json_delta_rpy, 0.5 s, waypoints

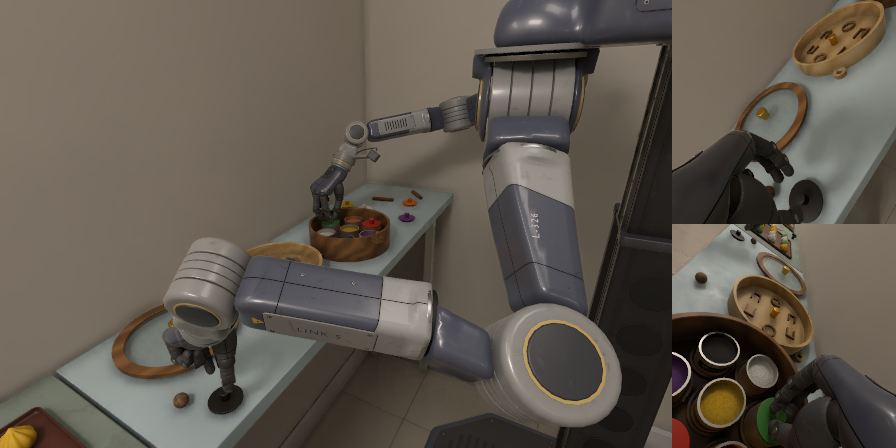R 557 -68 62, 0 0 -100, 34 94 0, 5, tips 15 34 124, 23 52 125, 5 55 125, -10 43 56, -22 42 51. L 396 481 56, 0 0 -100, -93 37 0, 32, tips 15 -23 125, 23 -70 126, 7 -70 125, -10 -40 66, -21 -39 59. Base. Camera 30 731 448, 50 -78 -39, -85 -52 -5

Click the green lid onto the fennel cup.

{"right": {"position": {"x": 1.1, "y": 0.9, "z": -1.8}, "rotation": {"roll": 0.1, "pitch": -0.2, "yaw": 0.0}, "grip": 0.10, "thumb": {"thumb_x": 0.1, "thumb_y": -2.9, "thumb_z": 0.0}, "index": {"index_x": 0.5, "index_y": 3.2, "index_z": -0.4}, "middle": {"middle_x": 0.0, "middle_y": 3.2, "middle_z": 0.0}, "ring": {"ring_x": -0.1, "ring_y": 0.2, "ring_z": -0.4}, "little": {"little_x": 0.4, "little_y": 0.0, "little_z": 0.1}}, "left": {"position": {"x": 0.4, "y": 0.3, "z": -0.4}, "thumb": {"thumb_x": -0.1, "thumb_y": 0.3, "thumb_z": 0.0}, "index": {"index_x": 0.0, "index_y": -0.2, "index_z": 0.0}, "middle": {"middle_x": 0.0, "middle_y": -0.2, "middle_z": 0.1}, "ring": {"ring_x": 0.0, "ring_y": 0.0, "ring_z": 0.1}, "little": {"little_x": 0.2, "little_y": 0.0, "little_z": 0.1}}}
